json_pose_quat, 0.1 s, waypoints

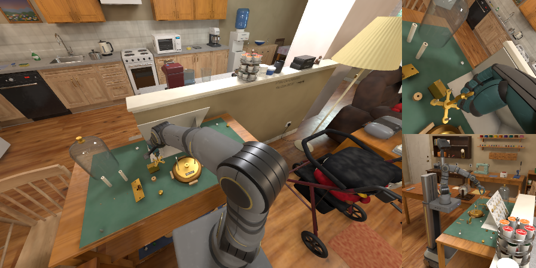R 458 176 223, 0 0 -100, 92 40 0, 6, tips 13 29 104, 18 50 105, 3 44 105. Base. Camera 16 128 709, 68 -27 -68, -37 -93 0
{"arm": {"position": [0.458, 0.176, 0.223], "rotation": [0.000, 0.547, 0.837, -0.002], "gripper": 0.006, "thumb": [0.013, 0.029, 0.104], "index": [0.018, 0.050, 0.105], "middle": [0.003, 0.044, 0.105]}, "base": [0.000, 0.000, 0.000]}

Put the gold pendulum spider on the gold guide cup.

{"arm": {"position": [0.456, 0.120, 0.260], "rotation": [-0.006, 0.545, 0.838, 0.004], "gripper": 0.000, "thumb": [0.014, 0.036, 0.102], "index": [0.017, 0.044, 0.103], "middle": [0.004, 0.044, 0.104]}, "base": [0.000, -0.001, 0.000]}
